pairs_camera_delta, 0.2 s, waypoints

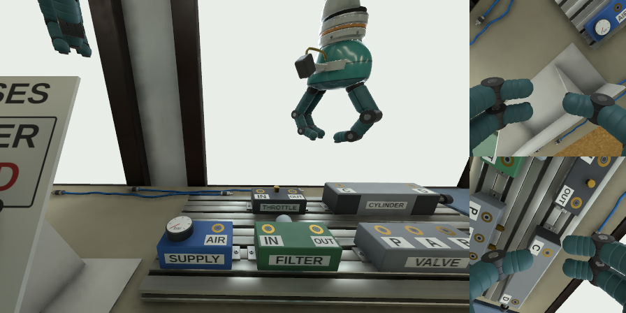R 166 -28 288, 5 94 32, -51 -25 82, 24, tips 0 -21 129, 12 20 131, -12 20 131. L -211 -138 212, 2 95 31, 69 21 -69, 24, tips 0 21 129, 12 -20 131, -12 -20 131. Base. Camera 235, 0 -96 -28

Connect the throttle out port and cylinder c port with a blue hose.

R: position x=+1 y=+8 z=+32 rotation rx=+0.0 ry=+4.8 rz=+1.4 grip=+1 thumb thumb_x=+0 thumb_y=+0 thumb_z=+0 index index_x=+0 index_y=+0 index_z=+0 middle middle_x=+0 middle_y=+0 middle_z=+0 | L: position x=-2 y=+35 z=+33 rotation rx=+0.0 ry=+7.7 rz=+2.3 grip=+1 thumb thumb_x=+0 thumb_y=+0 thumb_z=+0 index index_x=+0 index_y=+0 index_z=+0 middle middle_x=+0 middle_y=+0 middle_z=+0 | base forward=+0 left=+0 turn_left=+0.0
